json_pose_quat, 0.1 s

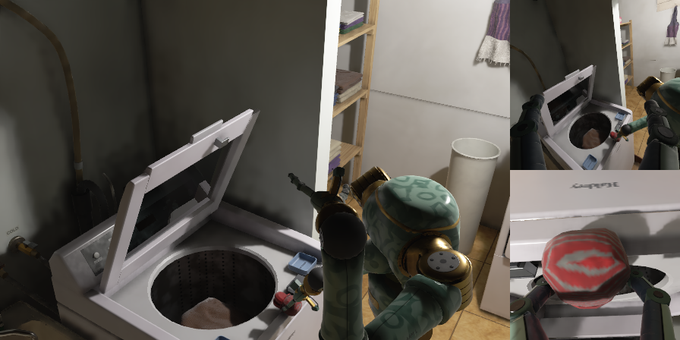R 183 -326 961, 40 -40 -83, 70 71 0, 45, tips 0 -34 96, 0 22 97. L 266 113 1647, -12 -99 -7, -96 13 -26, 83, tips 0 50 96, 0 -49 97. Camera 536 872 2108, -18 -86 -48, -98 20 0
{"right": {"position": [0.183, -0.326, 0.961], "rotation": [0.271, 0.364, 0.884, -0.113], "gripper": 0.045, "thumb": [0.000, -0.034, 0.096], "index": [0.000, 0.022, 0.097]}, "left": {"position": [0.266, 0.113, 1.647], "rotation": [0.446, 0.409, -0.605, 0.517], "gripper": 0.083, "thumb": [0.000, 0.050, 0.096], "index": [0.000, -0.049, 0.097]}}

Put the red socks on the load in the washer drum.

{"right": {"position": [0.183, -0.326, 0.965], "gripper": 0.030, "thumb": [0.000, -0.009, 0.092], "index": [0.000, -0.009, 0.083]}}
